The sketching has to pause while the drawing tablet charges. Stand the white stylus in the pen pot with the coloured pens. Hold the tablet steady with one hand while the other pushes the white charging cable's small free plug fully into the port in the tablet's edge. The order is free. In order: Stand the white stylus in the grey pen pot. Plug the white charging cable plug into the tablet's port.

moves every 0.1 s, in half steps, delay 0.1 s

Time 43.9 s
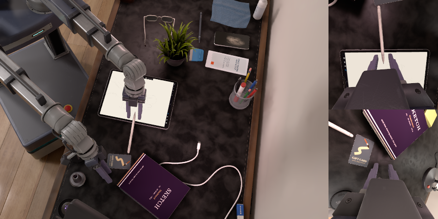C565 R471810332536587467514460409030e430755369 L491816391496596474401500514030e476755426

L500500500
hold
hold
hold
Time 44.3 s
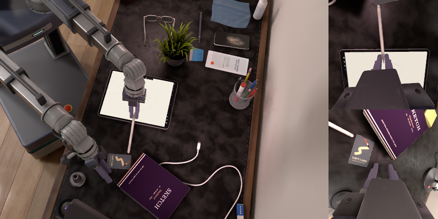C565 R471810332536587467514460409030e430755369 L491816392497597474401500514008e476755426

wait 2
L502494498492500501500
L500488498482502502500
L500476498471500502500
L501466494466500501500
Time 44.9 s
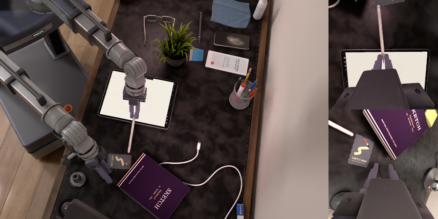C565 R471811332536587467514460409030e430756369 L491815392496595469401500514008e476756429

L511462481464496495500
L523460467465492487500
L541464463472490480500
L557468469479490473500
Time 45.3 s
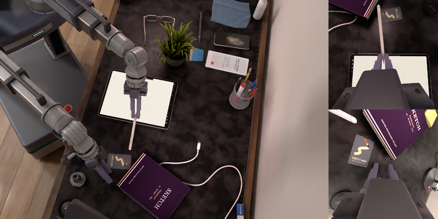C565 R471810332536587467514460409030e430755369 L494809388499585447401506511008e475755438

L569474479488490466500
L576478490497490463500
L579484499503492462500
L578486502509494463500
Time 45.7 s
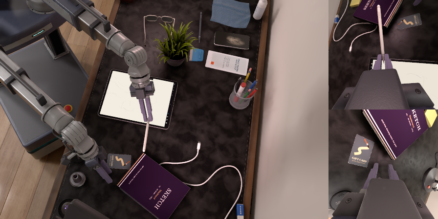C565 R471810332536587467514460409030e430755369 L505804383518577439403525504008e476755438

L576488506515496464500
L574490508517496464500
L569488509519498466500
L567486509520500468500
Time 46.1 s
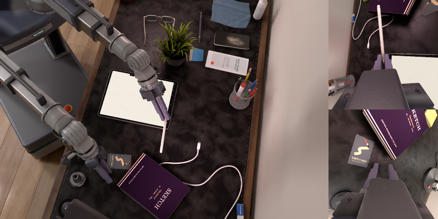C565 R471810332536587467514460409030e430755369 L521802384539574445413549503008e478755434

L565486511522500469500
L563484513524500469500
L563482513526500469500
L561480512526500471500
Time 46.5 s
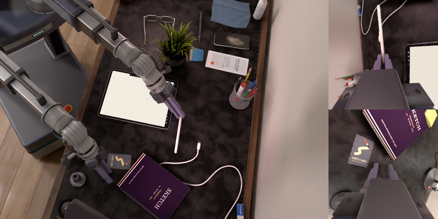C565 R471810332536587467514460409030e430755369 L537799386558570458428568513008e482755429

L559478510526500473500
L555474509526500473500
L555472511528500473500
L553470511530500474500
